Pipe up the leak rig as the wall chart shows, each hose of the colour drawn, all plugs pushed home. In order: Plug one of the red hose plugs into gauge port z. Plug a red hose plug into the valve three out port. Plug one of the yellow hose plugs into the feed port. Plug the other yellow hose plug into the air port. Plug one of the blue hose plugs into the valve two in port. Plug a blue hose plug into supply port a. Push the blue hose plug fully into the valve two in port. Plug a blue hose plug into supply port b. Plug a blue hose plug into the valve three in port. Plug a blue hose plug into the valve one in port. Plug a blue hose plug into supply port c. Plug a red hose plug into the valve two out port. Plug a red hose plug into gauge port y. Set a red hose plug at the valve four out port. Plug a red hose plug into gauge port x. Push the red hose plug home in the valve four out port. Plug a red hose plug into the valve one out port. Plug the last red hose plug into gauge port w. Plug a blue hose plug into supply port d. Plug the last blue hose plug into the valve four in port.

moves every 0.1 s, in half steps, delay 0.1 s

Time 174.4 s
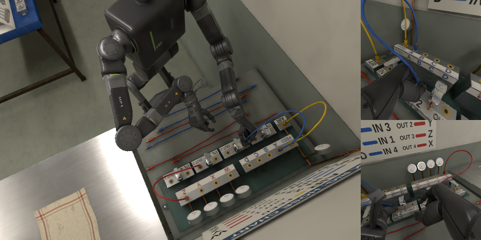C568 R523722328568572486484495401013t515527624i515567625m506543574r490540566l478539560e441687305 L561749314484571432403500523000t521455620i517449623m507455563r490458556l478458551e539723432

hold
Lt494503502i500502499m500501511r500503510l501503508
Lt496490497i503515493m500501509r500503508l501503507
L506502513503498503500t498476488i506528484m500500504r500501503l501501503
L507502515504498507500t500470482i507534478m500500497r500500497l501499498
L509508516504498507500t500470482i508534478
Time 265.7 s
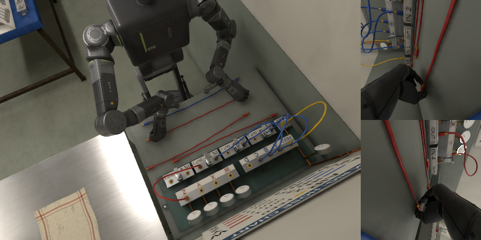C568 R449764328434569471540500408004t515533624i515560626m506543574r490540566l478539560e423687319 L570764386565570531456500590005t514467624i515438625m507456574r490460566l479461560e549730468

Rt500504499i501493498 Lt501495500i501505500
Rt502513495i503485494m500500497r500500497l500500498 Lt500499500i500502500
Rt503522491i505476489l501500497 Lt501491497i501510497m500500499r500500499l500500499
Rt503525490i505475489m500500497r500500497 Lt502481492i503519492m500500497r500500497l500500497
Rm500500497r500500497l501501497 Lt504475489i505525489
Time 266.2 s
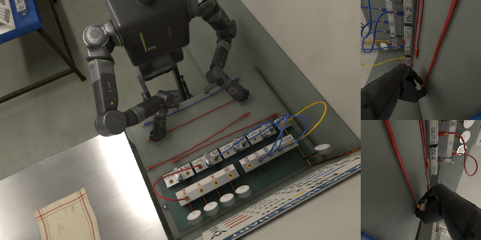C568 R449764328434569471540500408001t515535624i516558625m507544572r490540564l479539557e423687319 L570764386565570531456501590001t515464624i515439626m507456574r490460566l479461559e549730468

Rm500500497r500500497 Lt503476490m500500497r500500497l501500497
Rm500500497r500500497l500500498 Lt503476490i505525489m500500497r500500497l501500498
Ri505475489m500500497r500500497l500500498 Lm500500497r500500497l501500498
Lm500500497r500500497l500500498
Rm500500497r500501497l500501498
Lm500500497r500500497l500500498
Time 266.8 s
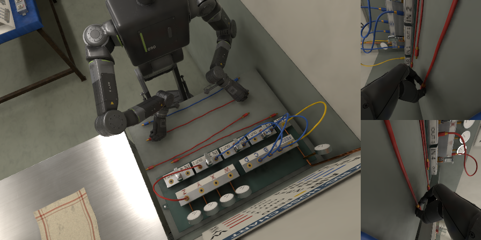C568 R449764328434569471540500408001t515535624i516557626m507544567r490540559l479540553e423687319 L570764386565570531456501590000t514463624i516440625m507456568r490460560l479460555e549730468

Rm500500497l500501498
Rt503524490m500501498r499501499 Lm500500497r500499498l500499498
hold
R498496499502500496500 L500494500501498503500m500500497l500499499
R500486500503500493500m500500499r500502499l500501500 L498484499498498508500m500499498r499499499l500499499
R500470500506500487500t503521492i504478491 L498470499494500513500t503479491i504521491
R502458501509500480500t502513496i503486495 L498456499489500519500t502487495i502514495l500499499e521486507
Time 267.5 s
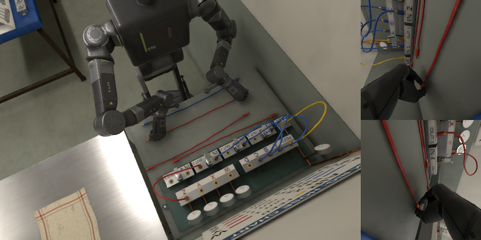C568 R449763328436571472540500408001t515535624i516558626m507545563r490542556l478542551e421686318 L570763386563571532455500589000t514463624i516440625m507455563r490459557l478459552e549730468

R502450501511500476500t502510497i502489496 L496448498487500523500t502490497i502511497r500499499
R501448503512500475500e450454488 L496448498489500524500i502512496
R500458500508500482500 L496460500492500518500r500498499
R500478500504500491500 L500478500496500509500
L500494500
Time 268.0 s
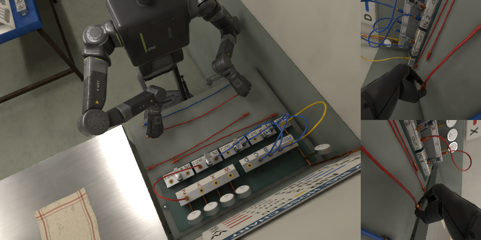C568 R450751328451584478540500408002t515534624i516558626m507545563r490543556l478542551e410676315 L569751386548585524455500590002t515464624i516440625m507455563r490457556l478458551e554727470

hold
L500498500500500500500
hold
hold
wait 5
R507490475499500493500t502513496i502486495 L505490474497500503500t502486495i502513495
